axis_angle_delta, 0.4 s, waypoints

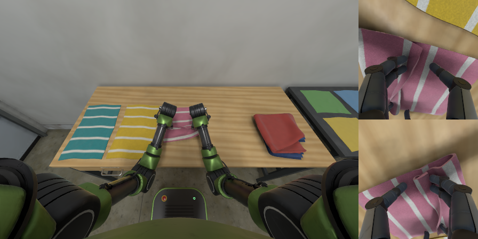R 571 -112 827, 0 0 -100, -97 24 0, 46, tips 0 -32 145, 12 31 146, -12 31 146. L 576 74 828, 0 -1 -100, 97 25 0, 45, tips 0 32 145, 12 -31 147, -12 -30 146. Base. Head 0 54. Camera 106 0 1534, 58 0 -81, 0 -100 0

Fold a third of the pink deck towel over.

right position: 2.5 0.1 0.0; rotation: -0.24 -0.94 -0.25 0.1; gripper: 4.5; thumb: 0.0 0.0 0.0; index: 0.0 0.0 0.0; middle: 0.0 -0.2 0.0
left position: 2.3 0.1 0.0; rotation: -0.18 -0.89 -0.43 0.1; gripper: 4.6; thumb: 0.0 0.1 0.0; index: 0.0 -0.1 0.0; middle: 0.0 0.0 0.0
base: 0.0 0.0 0.0
head: -0.2 0.0
